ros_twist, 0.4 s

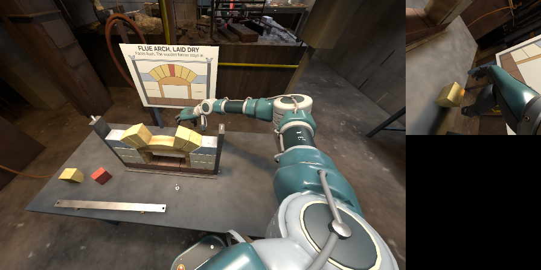R 670 -233 133, 36 -6 -93, 54 83 16, 81, tips 15 -1 124, 24 95 126, 7 95 125, -10 40 66, -21 39 59. Base. Camera 123 -42 683, 58 -32 -75, -48 -88 0

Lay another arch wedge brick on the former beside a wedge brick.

twist: {linear: {x: 0.001, y: -0.001, z: -0.064}, angular: {x: -0.01, y: -0.01, z: 0.03}}
gripper: {position: 0.081}
thumb: {thumb_x: 0.000, thumb_y: 0.000, thumb_z: 0.000}
index: {index_x: 0.000, index_y: 0.000, index_z: 0.000}
middle: {middle_x: 0.000, middle_y: 0.000, middle_z: 0.000}
ring: {ring_x: 0.000, ring_y: 0.000, ring_z: 0.000}
little: {little_x: 0.000, little_y: 0.000, little_z: 0.000}
cmd_vel: {linear: {x: 0.000, y: 0.000}, angular: {z: 0.000}}
